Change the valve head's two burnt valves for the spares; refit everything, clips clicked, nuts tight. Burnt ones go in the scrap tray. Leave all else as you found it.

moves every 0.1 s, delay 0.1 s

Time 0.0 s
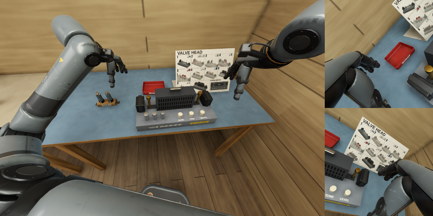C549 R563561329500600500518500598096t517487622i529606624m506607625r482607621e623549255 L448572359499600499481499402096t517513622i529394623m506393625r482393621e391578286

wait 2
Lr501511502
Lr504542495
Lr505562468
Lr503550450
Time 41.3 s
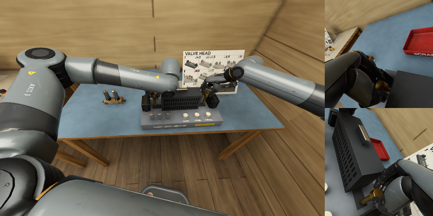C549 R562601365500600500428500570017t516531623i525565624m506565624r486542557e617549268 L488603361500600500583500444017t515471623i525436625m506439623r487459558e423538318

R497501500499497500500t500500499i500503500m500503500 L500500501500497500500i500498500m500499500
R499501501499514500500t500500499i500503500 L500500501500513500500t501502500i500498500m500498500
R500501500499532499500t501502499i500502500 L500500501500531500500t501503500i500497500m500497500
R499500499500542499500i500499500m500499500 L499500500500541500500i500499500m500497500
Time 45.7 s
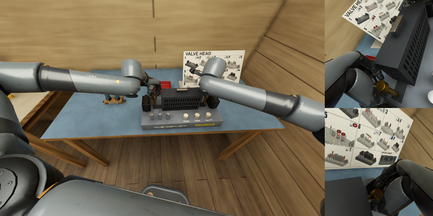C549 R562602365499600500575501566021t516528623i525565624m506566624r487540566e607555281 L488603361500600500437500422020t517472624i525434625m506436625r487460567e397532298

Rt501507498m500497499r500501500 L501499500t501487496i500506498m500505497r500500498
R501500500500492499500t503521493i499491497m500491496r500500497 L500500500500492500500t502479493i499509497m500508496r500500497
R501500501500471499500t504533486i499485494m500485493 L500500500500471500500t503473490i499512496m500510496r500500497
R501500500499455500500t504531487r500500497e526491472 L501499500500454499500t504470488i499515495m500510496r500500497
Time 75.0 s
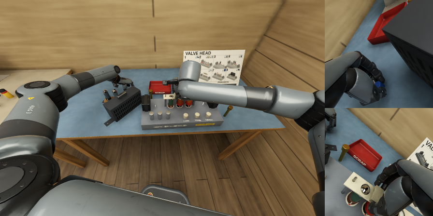C549 R518601362500600500494500600033t517522624i526572625m506572625r487540566e598550289 L437636408500600500428500431008t517465623i525440625m506440624r486457557e409558310

Rt501509498i500494499m500495498 Lt500502500i500497500m500497500
Rt502521494i499488497m500489496r500500497 Lt500507500i501494500m500494500r500501503
Rt503531489i499482495m500483494 Lt500509501i501493500m500494500r500502506
R500499500r500500497 L500499500t500510501i501494500m500497500r500502506
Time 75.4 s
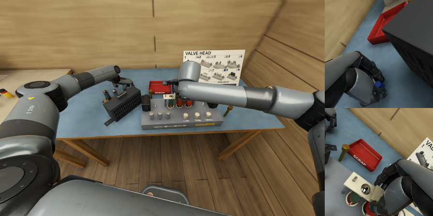C549 R518601362500600500494500600030t517524623i526571625m506571625r487540565e598550289 L437636408500600500428500431016t517468622i525435624m506435624r487458559e409558310

R500493499i499482495m500483494r500500497 L500495499t499509501i500497500r500501505
R500486499e501491500 L500489499t499507501i500501500r500500504
R500480499r500500497e500487499 L500482499t499500500
R506479499 L500473499t500497500r500500502
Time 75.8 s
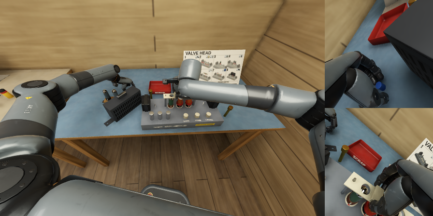C549 R518599362500600500494500600030t517524623i526571625m506571625r487540561e598548288 L438635407500600500428500431028t517477624i525431624m506433625r487460565e408557309

R521481501t504531489r500501497 L500461499t500496500
R537485503 L502450499e492473496
R548493503 L507447497
R552500502r500501499 L515451493t500505500i500495500m500495500
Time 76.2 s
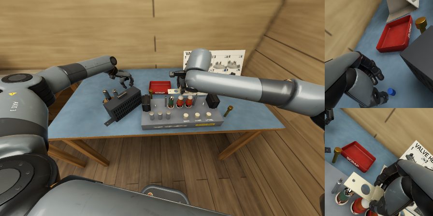C549 R529591363500600500494500600030t517524623i526570625m506571624r487541558e606544282 L438616407500600501428500431024t517474624i525433624m506433625r487460567e404546307

R553503502 L527462487499497500500t500510500i501489500m500489500
R552503503e522496473 L538474484499495500500t500513500i501487500m500487500
R553503504e519495474 L545485481500494500500
R553503503e517495474 L548492479500494500500
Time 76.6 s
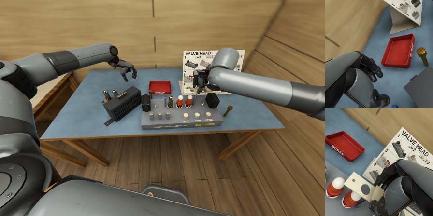C549 R548592364500600500494500600030t517524623i526570625m506570624r487542557e613544273 L448603403500600500431500428043t517483624i526423624m506423625r487460567e401540304

R553503503e515496475 L549496479500494500500
R553502503e512496478 L550496479500494499500
R552502503e510496480 L550496479500494499500
R552503503 L549497479500494500500
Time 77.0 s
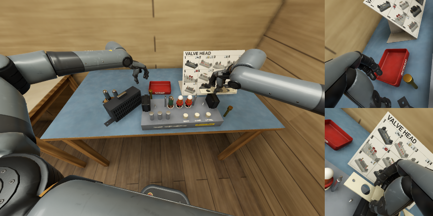C549 R574594366500600500494500600030t517524623i526570625m506570624r487542557e621542261 L472600393500600500438500421052t516488624i527419624m506419625r487460567e403535305

R553504503 L549498479499494500500
R552507503 L549497479499494499500
R548514502 L549497479500494499500
R542522502 L549497478500494500500e523499514
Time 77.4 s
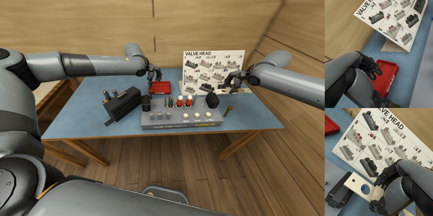C549 R593596367500600500494500600030t517524623i526570625m506570624r487542557e622542257 L490599385499600500444500417052t516488624i527419624m506419625r487460567e407535308

R531531502 L548497479500494500500e527498515
R519538501 L548497479500494500500e530499515
R509542501 L549497479500494499500e531500514
R503543500 L549497479500494499500
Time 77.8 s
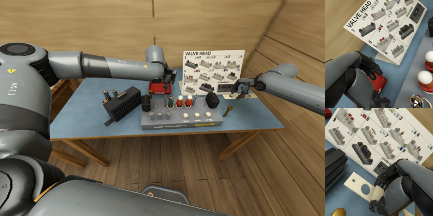C549 R608611368500600500494500600030t517524623i526570625m506570624r487542557e623548256 L514597375499600500453500412052t516488624i527419624m506419625r487460567e422534316

R500543500 L548496479500494500500
R500537499e497512507 L546499479500494500500
R500519500e498504505 L541507482500495500500
Re500502500 L531511486500497500500
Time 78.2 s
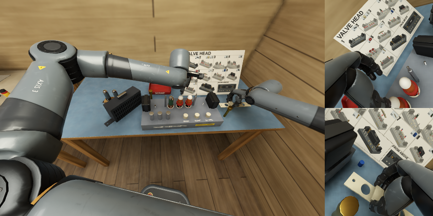C549 R608629368499600499494501600030t517524623i526570625m506570624r487542557e622554259 L534598366500600500462500408052t516488624i527419624m506419625r487460567e438536321

R499499500 L515507493e515506502
Le503497500
hold
hold
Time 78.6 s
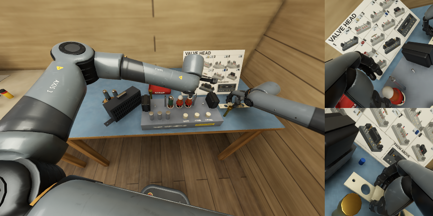C549 R608628368500600500494500600030t517524623i526570625m506570624r487542557e622553258 L540599364500600500463500407052t516488624i527419624m506419625r487460567e442536321

hold
R500510500 L500516500
R500519500t504530490m500484495r500501499 L499531500
R500519500 L498538500
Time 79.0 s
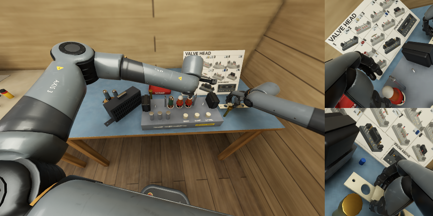C549 R608631368500600500494500600030t517524623i526570625m506570624r487542557e621555260 L540603364499600500463500407052t516488624i527419624m506419625r487460567e443540322

R500512500t503522493i499487497m500489496 L499535500t500496500i500503500m500503500
R500506499t501508498i500496499m500496498r500499500 L499526499t500494500i500505500m500505500
R500502499t500499500i500501500m500501500r500499501 L500514499t500494500m500505500
Ri500502500 L500507500t500495500i500504500m500505500e503501500
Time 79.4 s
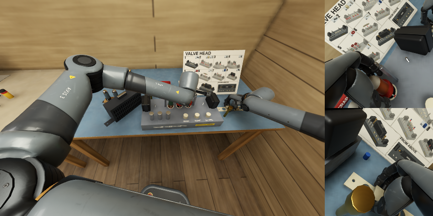C549 R608635368500600500494500600031t517523623i526571625m506571625r486543556e621557260 L540616364500600500463500407044t517483624i526422624m506423625r487460567e443546322

Rt500499500i500502500m500502500 L500505500t500496500i500504500m500505500
Rt500499500i500502500m500502500 Lt500496500i500504500m500505500
Rt500494500i500505500m500506500r500500501 Lt500499500i500504500m500501500
R500496500t500491500i501508500m500508500r500499505 Lt500501500i500501500m500499500
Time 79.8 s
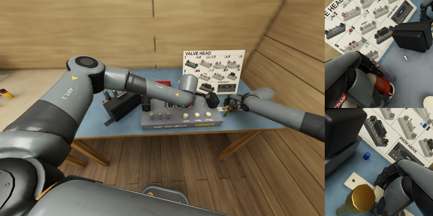C549 R608635368500600500494500600036t517521623i526573625m506573625r487542557e621556260 L540618364500600500463500407037t516480624i526426624m506427625r487460567e444546322

R500491500t500493500i501505500m500505500r500498506 Lt501489498i500503500m500505499r500500499
R500486500t500497500r500499506 Lt502478495i499508499m500510497r500500497
R499481500r500499504 L499499500i499509498m500510497
R499469500r500500503 L499494500t502480495i499511498m500511497r500500497
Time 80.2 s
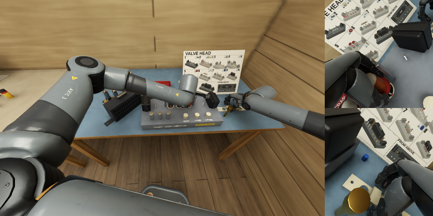C549 R608631368500600500494500600050t517513624i527580625m506580625r487540564e622554259 L540618364500600500463500407033t517478623i526427625m506428625r487460565e444546322

R499456500 L500487500t502480495m500512497r500500497
R496450499r500500501 L500476500t502479495r500500497
R489452498500499500500t500499500i500501500m500501500 L500468499t502478494r500500497
R476460498500497500500 L500464499i499511497m500512496r500500497
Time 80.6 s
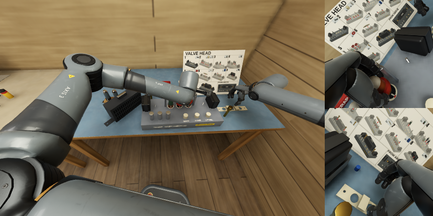C549 R607613368500600500494500600050t517513624i527580625m506580625r487540566e623546256 L539611364500600500463500407033t517478624i526428625m506428625r487460561e442541322

R464470498499494500500i500501500e498487503 L497465501t502477494e495479497
R456480498499492500500e497491506 L486471509r500499498
R451488498500492500500e496496509 L473479518
R449493498500492500500 L463489524
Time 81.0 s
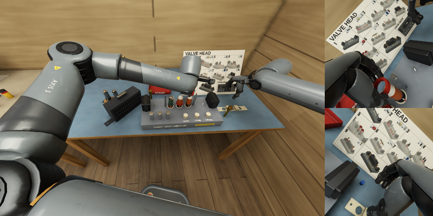C549 R594602367500600500486500599051t516512624i527580625m506581625r487540566e622543257 L537598366500600500463500407033t517478624i526428624m506429625r487459558e439535321

R449495498500492500500 L458496528r500499499
R450496497500493501500 L456501529
R450497497500493501500 L456502530t502474492i499513497m500514495r500499499
R450496497500492500500 L457504529500499500500t502471491i499514497m500515495e477500492
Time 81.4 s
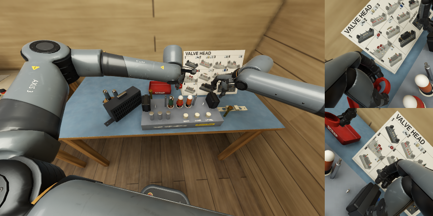C549 R572599366500600500475500597052t517512624i527580625m506581625r487540566e620544262 L520595377500600500463500407033t517478624i526428624m506429625r487458557e428535318

R449496497499492500500 L457506529e480500492
R449496497499492500500e487500521 L457510528e482504493
R450496497500492500500e486500521 L457512528t503472491e483506493
R450496497501493500500e484501521 L458515528e487506495
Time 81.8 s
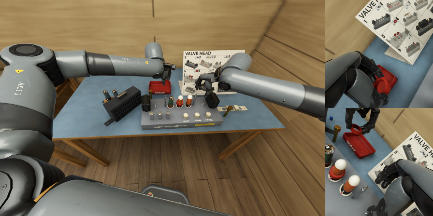C549 R548597364500600499463501593052t517512624i527580625m506581625r487540566e614545273 L499599391500600500464500407032t516477623i526428625m506428625r486457556e417536314

R451498496500493500500e483503522 L459518528e490509496
R456504497500493501500e483505520 L461520527501500500500e493511498
R465510498500494501500 L461522526e495511499
R480508499 L461524525e498512501
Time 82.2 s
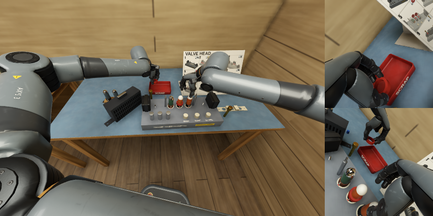C549 R530597363500600500454500589052t517512624i527580625m506581625r487540566e608546279 L484606401500600500463500407032t516477623i526428625m506428625r486457556e414540313

L462525525e501513502
L463525525e504514503
L464526524
L468528522
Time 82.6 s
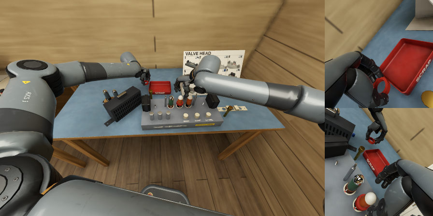C549 R525599362500600500452500588052t517512624i527580625m506581625r487540566e606547282 L468617412500600500463500407032t516477623i526428625m506428625r486457556e414545314

R500500500 L475530517
L486520510
L495507503
hold
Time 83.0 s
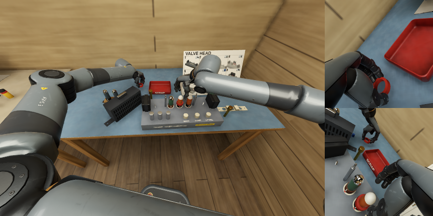C549 R525599362500600500452500588052t517512624i527580625m506581625r487540566e606547281 L457628419500600500463500407032t516477623i526428625m506428625r486457556e418553316

hold
hold
hold
R500515500 L500513500t504475493i499513497m500514495
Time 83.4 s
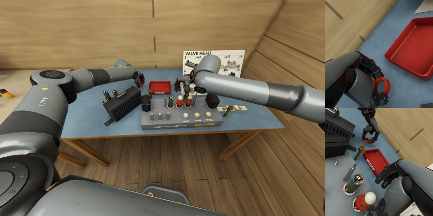C549 R525599363500600500452500588052t517512624i527580625m506581625r487540566e606547282 L457628419500600500464500407032t516477623i526428625m506428625r486457556e418553316

R500529500 L500524500t503477494i499512497m500513495
R500536500 L501524500t503478494i499511497
R500533501t500503500i500497500m500497500 L501513501t501484496i499508498m500509497
R500524500t500505500i500495500m500494500 L500506500t500494499i500503500m500503500
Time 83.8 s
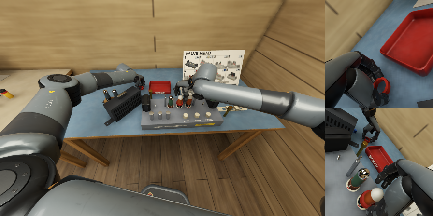C549 R525609363500600500452500588052t517512624i527581625m506581625r487540566e606552282 L457635419500600500464500407033t517478624i526428624m506429624r486457556e420557316

R500514499t500505500 L500502499t499500500i500499500m500499500
R500507499t500505500i500495500m500494500 Lt500501500i500499500m500498500
R500505500t500504500i500495500m500494500 Lt500501500i500498500m500498500
R500503500t500504500i500495500m500494500 Lt500502500i500498500m500498500
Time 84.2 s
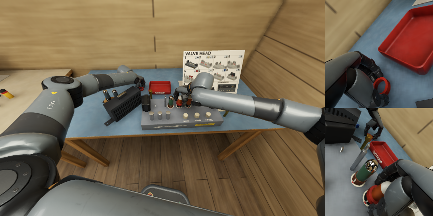C549 R525616363499600500452500588039t517518624i526574625m506573625r487540566e605557282 L457637419500600500464500407037t516479624i526426625m506426625r486457556e421558317

Rt500499500i500495500m500499500 Lt500507500i501495500m500495500r500501502
Rt501504500i500498500m500498499 L500497500t500511500i501491500m500492500r500501505
R500501500t501511498i500496499m500495498r500500498 L500492500t501511500i501494500m500495500r500501505
Rt502518496i499493498m500491497r500500497 L500486501t500505500i500498500r500501506e497489499
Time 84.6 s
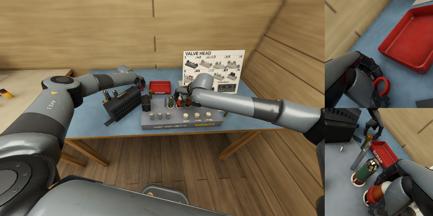C549 R525617363499600500452500588036t517518624i526572625m506571625r487540566e605557282 L457637419500600500464500407047t517485624i527421625m506421625r487458559e421558316

R500499500t501518496i499492498r500500497 L500480500t500499500i500501500r500501505
R500494500t501518496i499490498m500490497r500500497 L501466499r500501504
R500487500r500500497 L505454496t500496500i500503500m500504500
R500476499r500500497e501485501 L516455486t500495500i500505500m500506500r500500501
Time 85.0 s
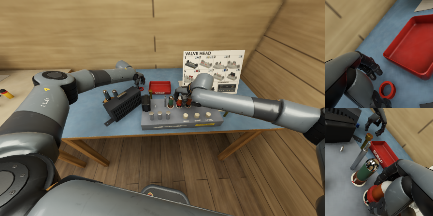C549 R525616363499600500452500588033t517521623i526571625m506570624r487540563e605557282 L457628419500600500464500407053t517488624i527419625m506419625r487460566e418552316

R500467499r500500497 L529464475t500495500i500505500
R500463500 L537475469t500496500i500504500
R502464500r500501498 L541484467t500496500m500503499e494484495
R515468499500504500500 L542488467t500499500m500500499
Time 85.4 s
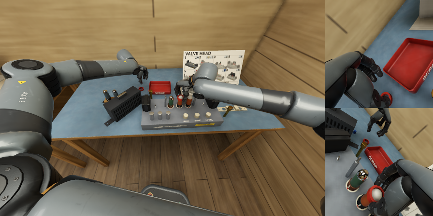C549 R525604363499600500452500588033t517521623i526571625m506570624r487540559e606550282 L468612410500600501464501407042t517483624i526424625m506425625r487460566e412543313

R532473499500508500500 L543489466t500499500
R545481498500511500500r500501499 L543489465m500499500
R551488497500512500500e519489475 L543488465
R553491498499513500500e518489474 L543488466
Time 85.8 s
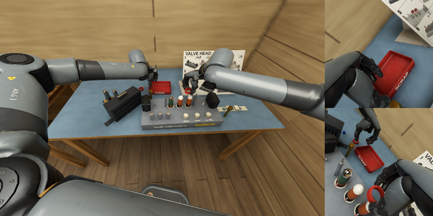C549 R537592362500600500461500592033t517521623i526571625m506570624r487541558e612544275 L486607396500600501464501407040t517481624i526425625m506425624r487460566e412539312

R553491498499513500500e516490474 L542489467
R553491498500513500500e514490474 L542489466
R552492498500513499500 L543488466
R547499498500512499500 L543488465e521492508
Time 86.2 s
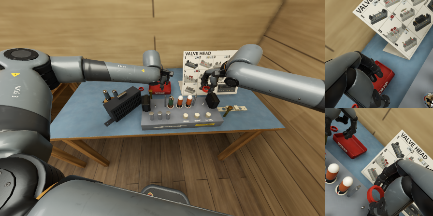C549 R562588362499600500482500598033t517521623i526571625m506570624r487542557e620539261 L506601379500600501464501407040t517481624i526425625m506425624r487460566e418537315

R539506499500510500500 L542490466
R522507499 L537498470
R507503500 L531505476499500500500
R499500500500500499500 L517505486
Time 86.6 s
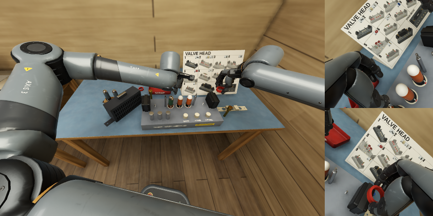C549 R575590361499600500493500600033t517521623i526571625m506570624r487542557e622539257 L523598366500600501464500407040t517481624i526425625m506425624r487460566e427536319

hold
R499499500 L500500499
hold
L500501500
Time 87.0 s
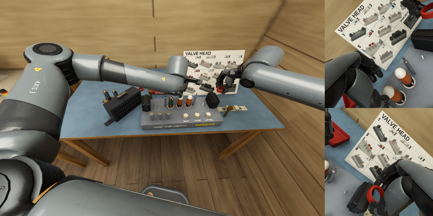C549 R576590361500600500493500600033t517521623i526571625m506570624r487542557e622539257 L526599363500600500464500407040t517481624i526425625m506425624r487460566e429536319

L500510500
L499520500
L499525499e503509502
L499523499t500497500i500503500m500502500
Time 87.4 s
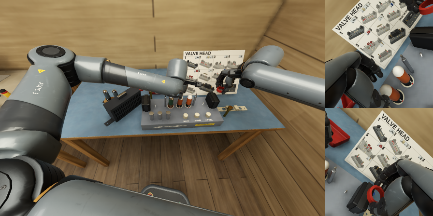C549 R576590361500600500493500600033t517521623i526571625m506570624r487542557e622539257 L526603363500600500464500407040t517481624i526425625m506425624r487460566e429538319

L499517500t500495500i500505500m500504500
L499512500t500495500i500505500m500504500
L500508500t500496500i499505500m500504500
L500505500t500496500i499505500m500504500
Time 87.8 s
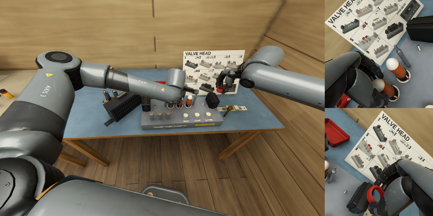C549 R575590361500600500493500600033t517521623i526571625m506570624r487542557e622539257 L526612363500600500464500407031t517477624i526430625m506429624r487460566e430542320

Lt500496500i499505500m500504500
L500501499t500496500i499506500m500504500
Lt500501500i500501500m500504501
Lm500504500
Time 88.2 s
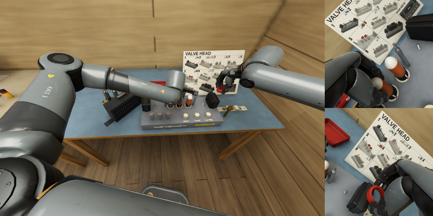C549 R576590361500600500493500600033t517521623i526571625m506570624r487542557e622539257 L526612363500600500464500407024t517474624i525434625m506434624r487460566e430542320

Lm500505500
L500500500t501492499i500506499m500501499
L500494500t501487497i499508498m500502498r500500497
L500486500
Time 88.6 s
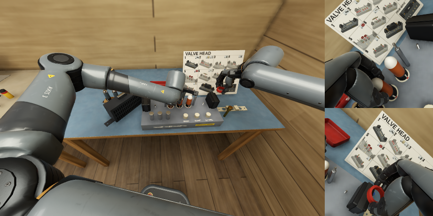C549 R576590361500600500493500600033t517521623i526571625m506570624r487542557e622539257 L526613363500600500464500407023t517475624i525435625m506436625r487460566e430542320

L500469500t501488497m500504498r500500497
L500453499t501488497i499508498r500500497e497476496
L500445499t501487497m500505499r500500497e496471494
L500449498i499509498r500500497e498474494
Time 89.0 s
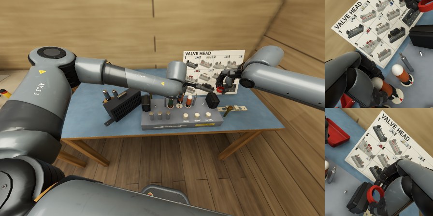C549 R576590361500600500493500600033t517521623i526571625m506570624r487542557e622539257 L526598363500600500464500407021t516473623i525435625m506436624r487460562e428534318

L500468499t502485496i499510497m500506498r500500497
L500488500t502484496
Lr500499498
Lt503484496
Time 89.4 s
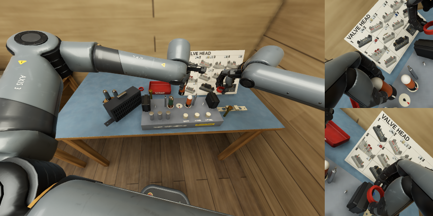C549 R576590361500600500493500600033t517521623i526571625m506570624r487542557e622539257 L526586363500600500464500407021t516473623i525436625m506436624r487460559e428529317

L498501503500501500500r500499499
L490505515502507502500
L480510529505513505500r500499499
L474513536506516505500
